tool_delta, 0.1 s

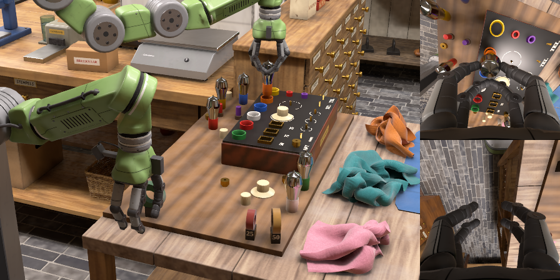R -136 669 1074, 0 100 0, 38 0 93, 40, tips 18 -28 146, 18 28 146, -18 28 146, -18 -28 146. L 163 631 1802, 0 100 0, 99 0 -12, 30, tips 18 23 145, 18 -24 146, -18 -5 145, -18 4 145. Base. Camera 821, 0 43 90, 100 0 0

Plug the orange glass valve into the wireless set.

R500500500500500500501t500500500i500500500m500500500r500500500 L500500506500500500485t500462479i498553462m500545457r500455456 B500500500
